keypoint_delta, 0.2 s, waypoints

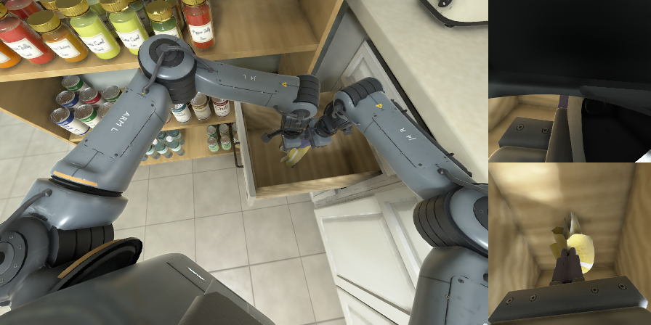R 235 580 303, -20 98 5, 18 9 -98, 3. L 167 584 294, 11 99 3, 11 2 -99, 2. Base. Head 31 69. Camera 1185, 0 93 36, 100 0 0

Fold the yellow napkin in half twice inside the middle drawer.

R498486499505500496503499504 L499486501498500506499500497 B500500500 E497499
